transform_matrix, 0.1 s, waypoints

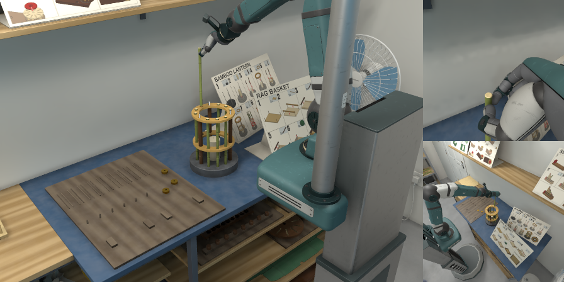R 644 -35 1279, 46 44 -77, 68 -74 -1, 0, tips 20 35 107, 19 54 109, 7 45 62. Base. Camera -541 906 1764, 67 -56 -48, -65 -76 -2
matrix: 0.575 0.677 0.459 0.644 0.519 -0.736 0.435 -0.035 0.633 -0.012 -0.774 1.279; gripper: 0.000; thumb: 0.020 0.035 0.107; index: 0.019 0.054 0.109; middle: 0.007 0.045 0.062
base: 0.000 0.000 0.000

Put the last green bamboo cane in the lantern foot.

matrix: 0.558 0.684 0.470 0.645 0.535 -0.730 0.425 -0.036 0.634 0.014 -0.773 1.280; thumb: 0.020 0.043 0.103; index: 0.020 0.047 0.104; middle: 0.007 0.044 0.063
base: 0.001 0.000 0.000
